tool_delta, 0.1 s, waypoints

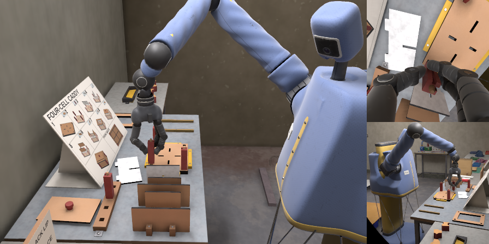R -121 572 993, 4 100 -4, 93 -2 38, 7, tips 0 -15 175, 15 7 175, -15 22 179. Base. Camera 671, 0 42 91, 100 -1 0

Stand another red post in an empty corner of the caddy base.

R500500500500500500493t500511495i500497499m500482493 B500501500
